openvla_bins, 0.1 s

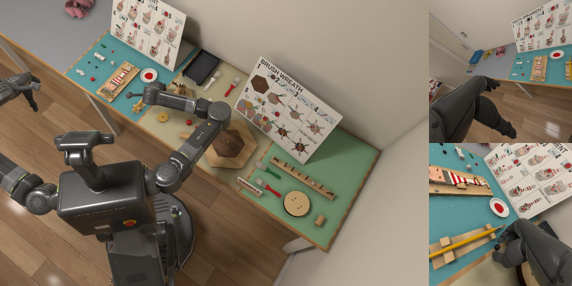R -282 -222 1606, 0 37 93, -2 -93 37, 11, tips 15 28 125, 15 65 125, 6 44 75, -10 40 66, -21 39 60. L -650 -176 1205, 0 37 93, 17 91 -37, 96, tips 15 12 123, 21 -106 124, 4 -106 125, -13 -107 122, -28 -104 102. Base. Camera 1419, 0 -38 -93

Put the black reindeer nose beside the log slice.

128 128 128 128 128 128 8 128 128 128 128 128 128 128 128 128 128 128 128 128 128 128 128 128 128 128 128 128 255 128 128 128 128 128 128 128 128 128 128 128 128 128 128 128 128 128 128
